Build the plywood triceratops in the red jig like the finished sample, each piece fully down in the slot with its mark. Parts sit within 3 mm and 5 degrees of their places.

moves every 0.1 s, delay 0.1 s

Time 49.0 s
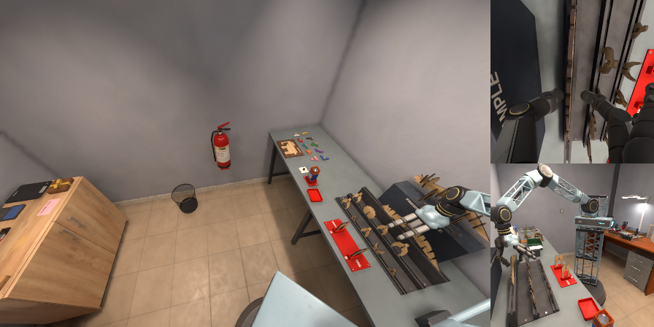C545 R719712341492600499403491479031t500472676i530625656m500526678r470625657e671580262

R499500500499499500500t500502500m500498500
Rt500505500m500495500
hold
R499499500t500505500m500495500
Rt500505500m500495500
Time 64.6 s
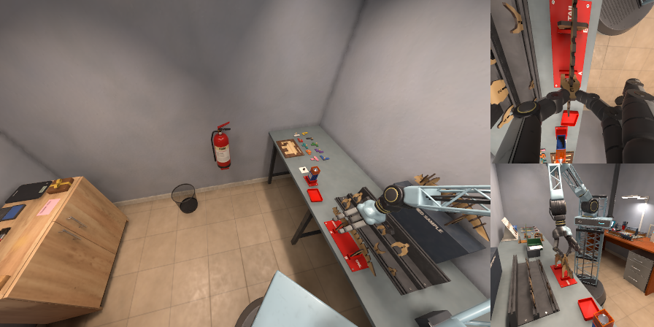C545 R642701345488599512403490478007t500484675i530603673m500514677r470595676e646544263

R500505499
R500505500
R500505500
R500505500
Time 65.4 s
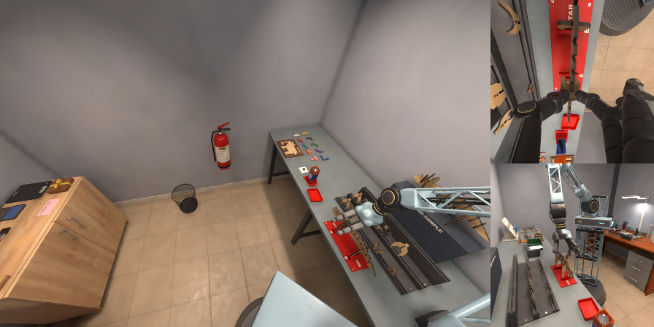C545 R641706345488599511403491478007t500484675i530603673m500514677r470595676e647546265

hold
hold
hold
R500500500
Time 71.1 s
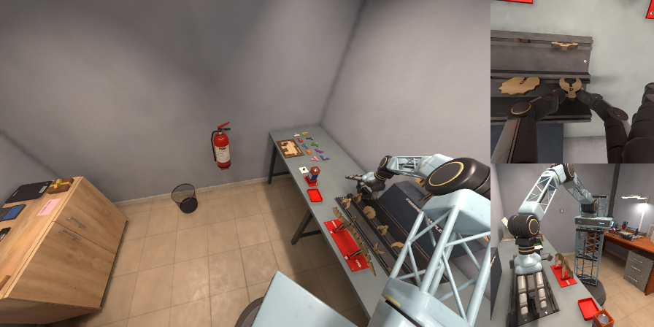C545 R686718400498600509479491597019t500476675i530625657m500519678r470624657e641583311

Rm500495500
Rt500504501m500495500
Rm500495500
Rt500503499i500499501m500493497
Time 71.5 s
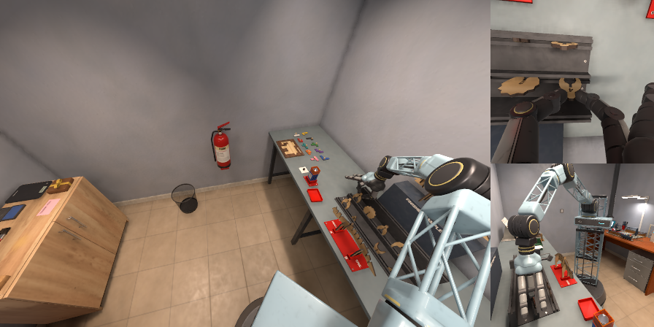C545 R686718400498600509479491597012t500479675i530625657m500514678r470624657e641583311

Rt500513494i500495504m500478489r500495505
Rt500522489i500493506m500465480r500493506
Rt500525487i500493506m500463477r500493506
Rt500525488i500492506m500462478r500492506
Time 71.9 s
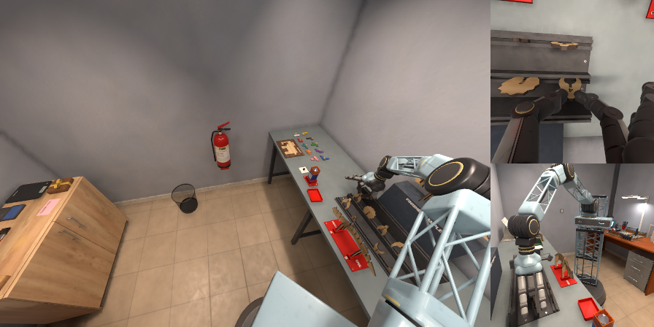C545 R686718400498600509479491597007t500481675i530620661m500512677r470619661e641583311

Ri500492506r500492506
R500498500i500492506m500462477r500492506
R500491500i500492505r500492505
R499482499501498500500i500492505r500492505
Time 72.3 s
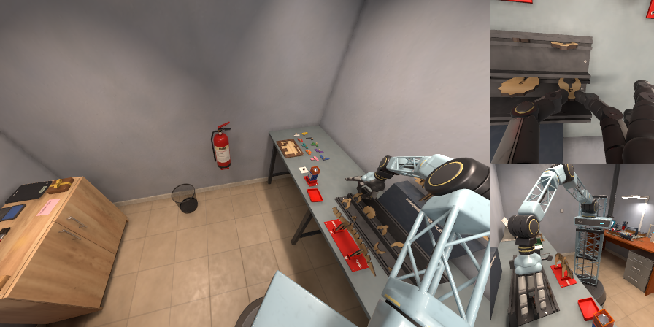C545 R686718400498600509479491597007t500482675i530612667m500512677r470612667e641583311

R497471496501493500500
R494464491501486499500i500494503r500493504
R486464480501480499500
R479468469501477499500i500495502
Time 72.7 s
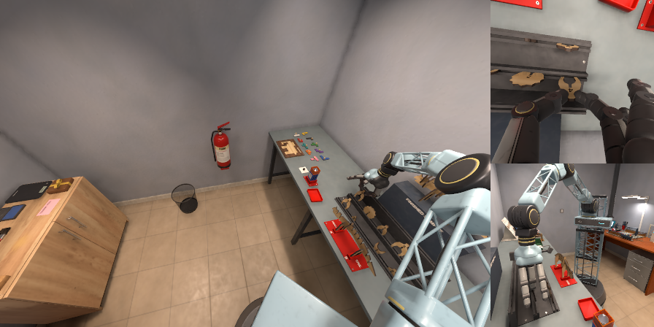C545 R685707398498600510470490595007t500482675i530604672m500512677r470604672e640575307

R473472462501477499500i500495502r500497501
R472474461501476499500i500495502
R471477461501476499500i500496502r500497501
R471478460501476499500r500496501
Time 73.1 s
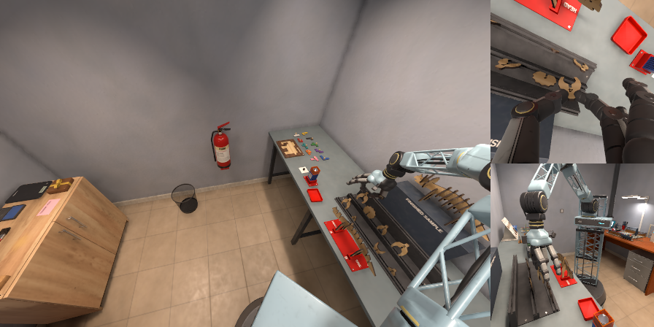C545 R675695385498599511440489580007t500482675i530597675m500512677r470598675e639557293

R470479459501476500500
R470479459501476500500
R471480459501476500500
R471480460501476499500
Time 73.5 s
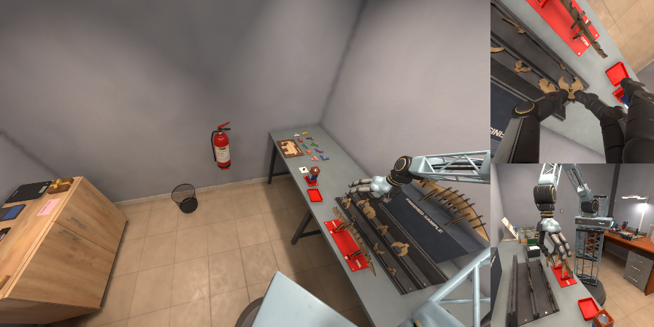C545 R663686368496599513417489555007t500482675i530595676m500512677r470594676e636543277

R470481459501477499500
R469483459501477499500
R469487458501476500500
R471495459500476500500
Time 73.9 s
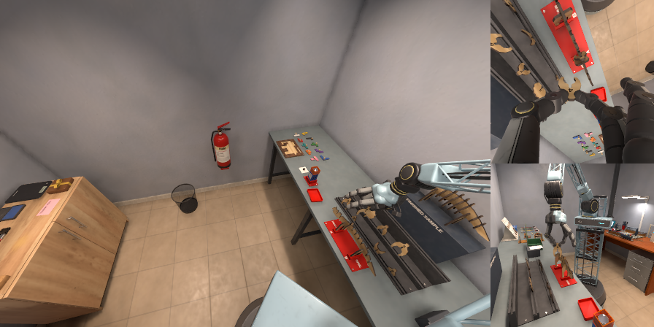C545 R651679352494599513403491524007t500482675i530595676m500512677r470594676e631531262

R479516471500476499500
R488536485501477499500
R496544495501481500500
R500538498500487500500
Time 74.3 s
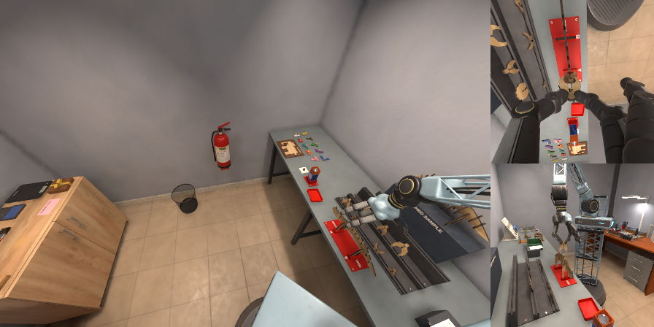C545 R643684339492599513401494490007t500482675i530595676m500512677r470594676e633530255

R500526499500493500500
R499517501
R500509500
hold
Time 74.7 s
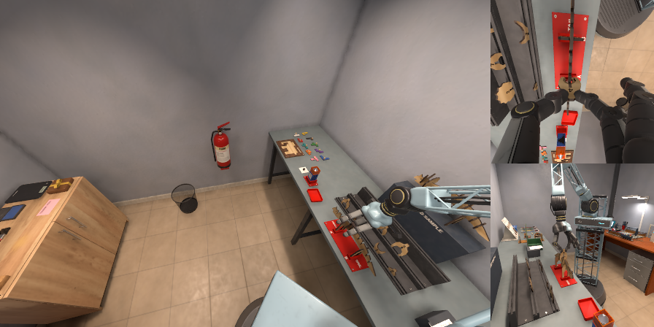C545 R642696339490599512403493478007t500482675i530595676m500512677r470594676e640538259

hold
hold
hold
hold
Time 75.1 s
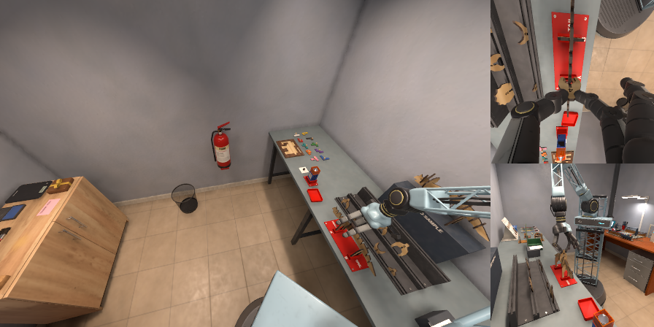C545 R642697339491599512403493478007t500482675i530595676m500512677r470594676e640538259

R500501500
R500503500500500501500
R501505500
R501506500500500502500
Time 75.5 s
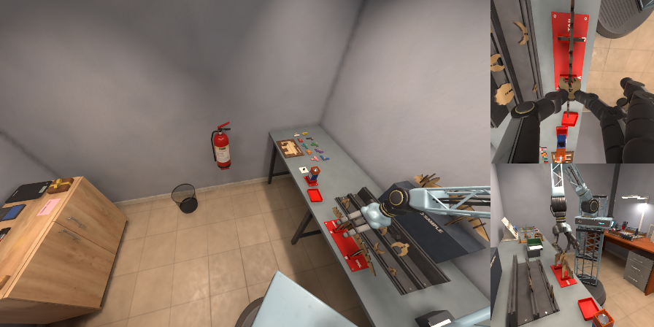C545 R642697339490599512403493478007t500482675i530595676m500512677r470594676e641538260

R500506500
R500506500
R500506500
R500505500
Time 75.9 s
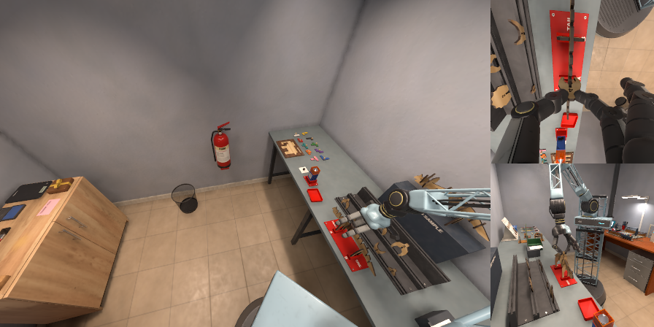C545 R642700339488599512403491478007t500482675i530595676m500512677r470594676e643540260

R500505500
R500506500
R499506500
R500506500
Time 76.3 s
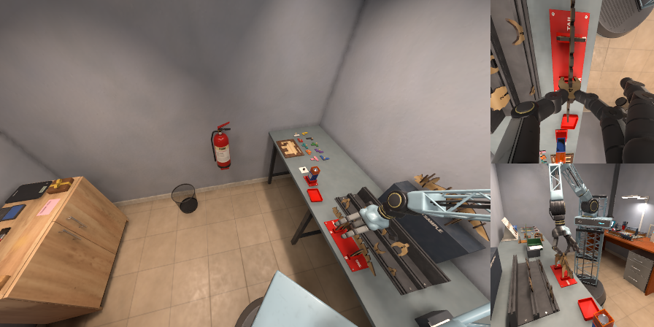C545 R642702339488599512403491478007t500482675i530595676m500512677r470594676e644542261

R500506500
R500506500
R500504500
hold
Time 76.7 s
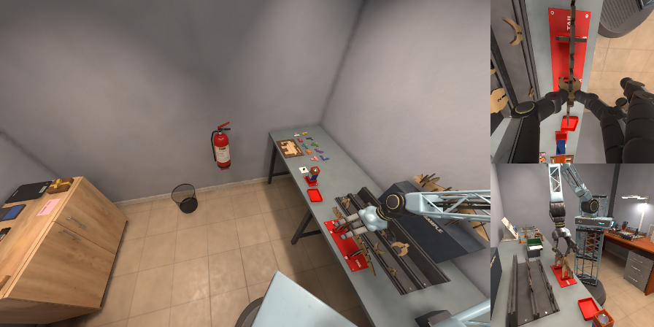C545 R642705339488599512403491478007t500482675i530595676m500512677r470594676e645543263

hold
R500501500499500500500t500516493m500474487
Rt500504499m500493498
Rt500499500m500500501
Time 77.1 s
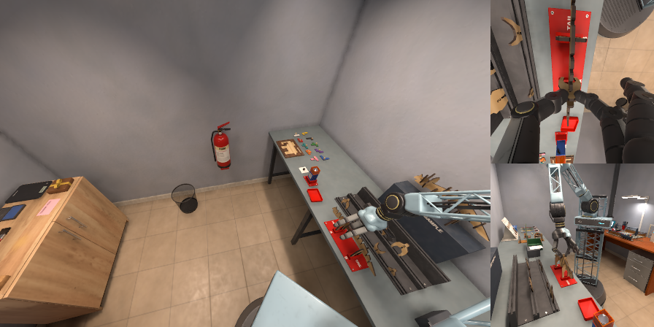C545 R642705339488599511403491478007t500482675i530595676m500512677r470594676e645543263

Rm500501500
Rt500499499
Rt500499500m500500499
Rt500496500i500502499m500503499r500502499
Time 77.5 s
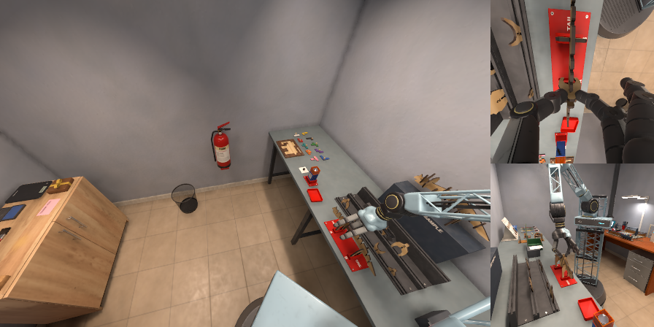C545 R642705339488599511403491478012t500480675i530595676m500515678r470594676e645543263

Rt500491500i500514493m500511499r500513494
Rt500485501i500517491m500515500r500517491
Rt500490501i500520487m500511501r500520488
Rt500496501i500514490r500518488
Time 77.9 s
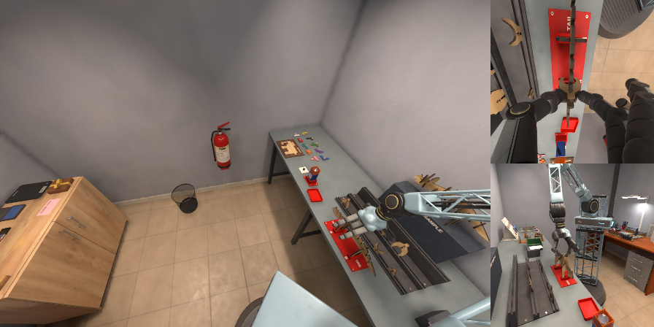C545 R642705339488599511403491478032t500470675i530608670m500526677r470607670e645543264

Rt500501500i500513490
Rt500502500r500508494
R500498500i500505496
R500491500i500502498r500502498
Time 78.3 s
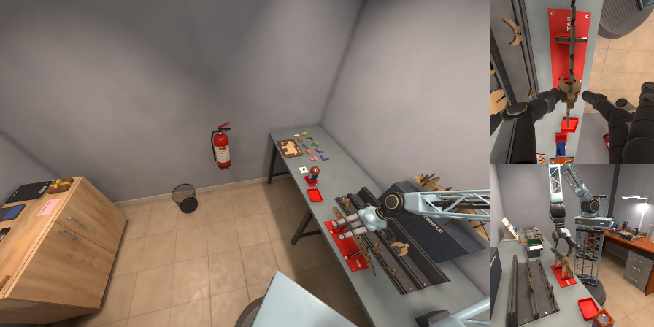C545 R642705339488599511403491478037t500468676i530623659m500528678r470623659e645544264

R502482499500503500500
R508474497499511500500r500502498
R516472495498519501500i500503497r500503497
R528476492498524501500
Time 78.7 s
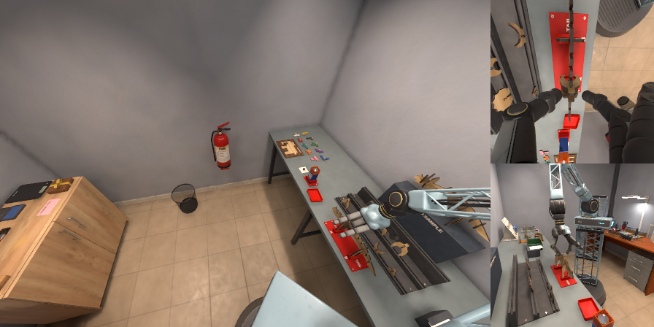C545 R644697338490599511401491488036t500469676i530622660m500528678r470622659e640537259

R537483490498527501500
R543490488498529502500
R544496488498529502500
R545501487498529501500
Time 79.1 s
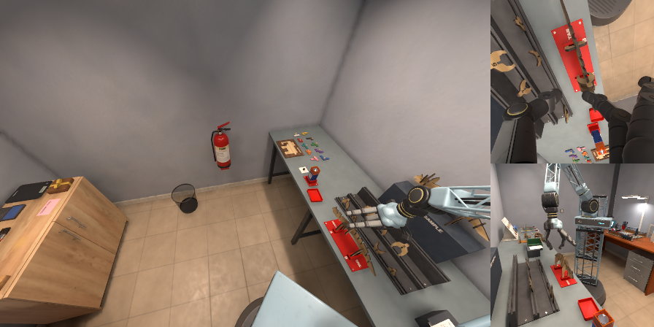C545 R659691334492599512404489526036t500469676i530622659m500528678r470622659e640535255

R545503487497529501500
R544505488497528501500
R544507488498528500500
R544509488498528500500
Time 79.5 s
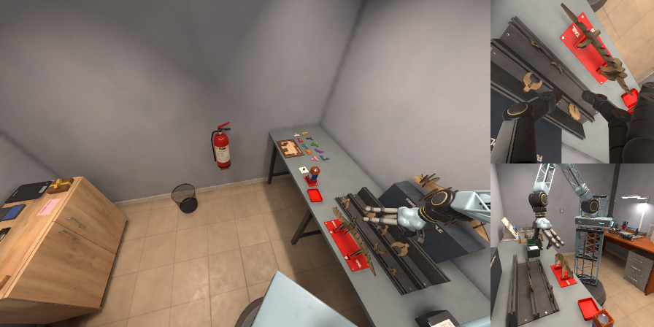C545 R676692330494599511420488559036t500469676i530622659m500528678r470622659e642537255

R543510488498529500500
R542514489497529501500
R540518489497528501500
R532521491498524500500
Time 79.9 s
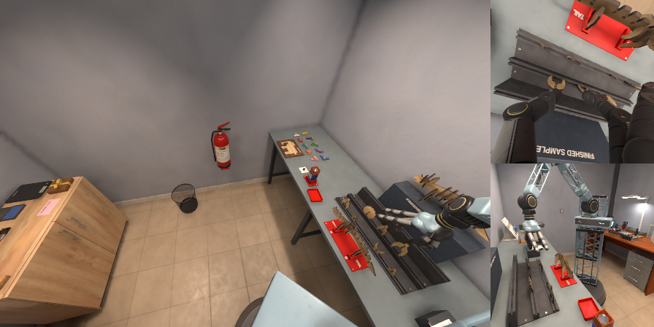C545 R693697325496599510451489586036t500469676i530622659m500528678r470622659e646542259

R522521494499519500500
R511519497499512499500
R505515499499505499500
R501509500
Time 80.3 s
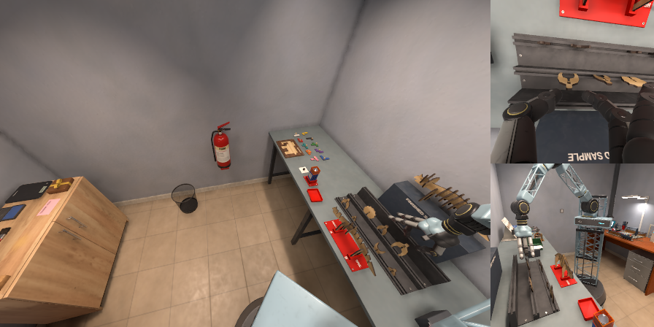C545 R703705322497600508477491597036t500469676i530622659m500528678r470622659e650549264

hold
hold
hold
hold
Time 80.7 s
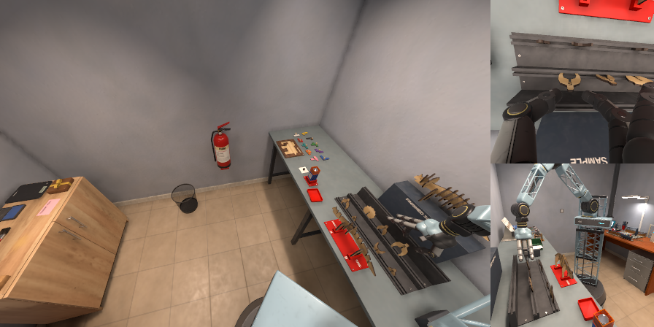C545 R704707322498600508478492597036t500469676i530622659m500528678r470622659e651550265

hold
R500507499501501500500i500502498m500499500r500503498
R500514499t500504500m500496500
R500517499t500505500m500495500
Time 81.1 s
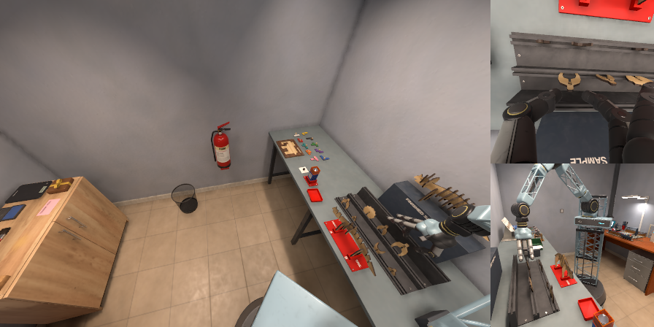C545 R704709322498600509478491597036t500469676i530622659m500528678r470623658e652552265

R500514500i500503497m500495500
R499510500t500505500m500495500
R500506500t500505500m500495500
R500503500m500495500
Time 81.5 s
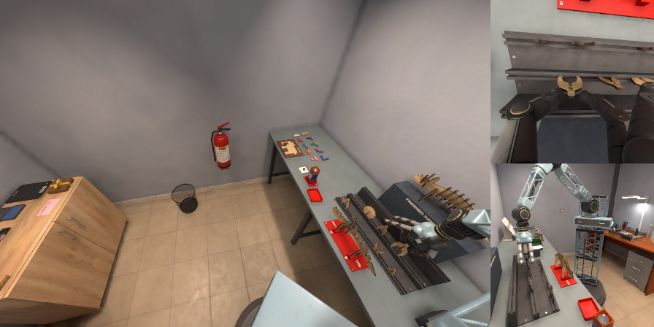C545 R704714322498600509478491597026t500474676i530621660m500523678r470624657e654554266

Rt500504500m500495500
Rt500504500m500495500
Rt500504500m500495500
Rt500504500m500495500
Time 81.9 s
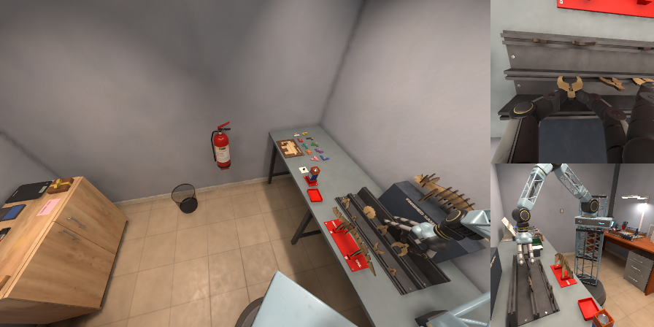C545 R704715322498600509478491597015t500479676i530621660m500517678r470624657e654555266

Rt500501500m500498500
Rt500509497i500502498m500485494r500497503
Rt500518492i500499501m500471485r500493506
Rt500526487i500495504m500461476r500493506
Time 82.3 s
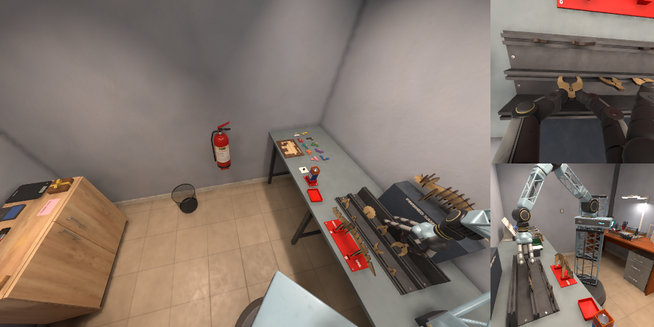C545 R704715322498600509478491597010t500481676i530621661m500514678r470624657e654555266

Ri500493506m500463477r500492506
Rt500526487i500492506m500462477r500492506
Ri500493505r500492506
R500498500i500495503r500492505
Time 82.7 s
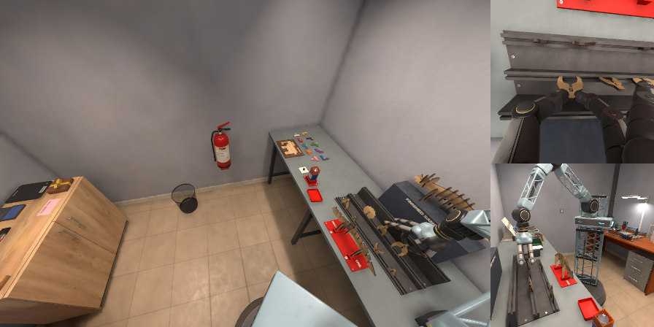C545 R704715322498600509478491597007t500482675i530613666m500513677r470615665e654555266

R500491500r500492505
R500482500i500501499r500492505
R499472500501495500500r500492505
R496466500501489500500r500492504
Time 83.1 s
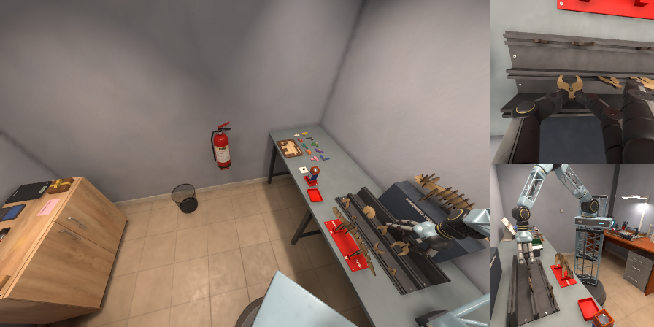C545 R704711322498600509478491597007t500482675i530603673m500513677r470605671e652553265

R485466502501481499500
R472471506501476499500
R462475508502474499500r500496501
R460478508502474499500
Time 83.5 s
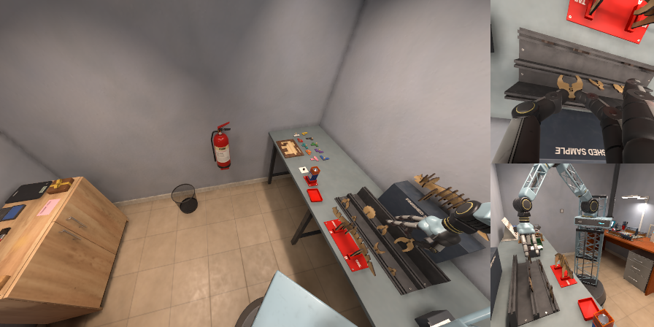C545 R696697324497599510452490587007t500482675i530603673m500513677r470597675e646542257

R460480507502474499500
R460480508502473499500
R460481508501473500500
R460481507501474500500
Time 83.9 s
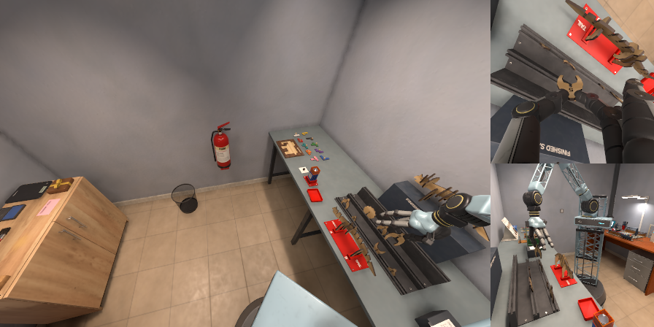C545 R680689327496599512423489562007t500482675i530603673m500513677r470594676e639534252

R459482508502474500500
R459482508502474499500
R459484508502474499500
R459485509502474499500
